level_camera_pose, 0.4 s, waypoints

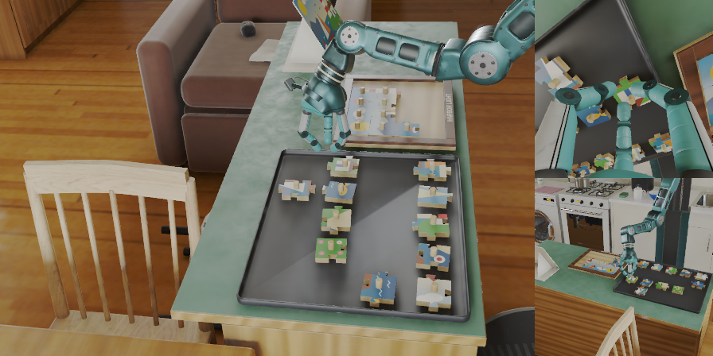R 69 810 1281, 2 100 2, 94 -2 34, 23, tips 0 -20 152, 17 10 152, -17 10 153. Base. Camera 879, -4 57 82, 100 7 0
R517702570502600502594498534023t500500500i500500500m500500500 B500500500

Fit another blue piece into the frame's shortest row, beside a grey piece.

R500704549500600500595500531022
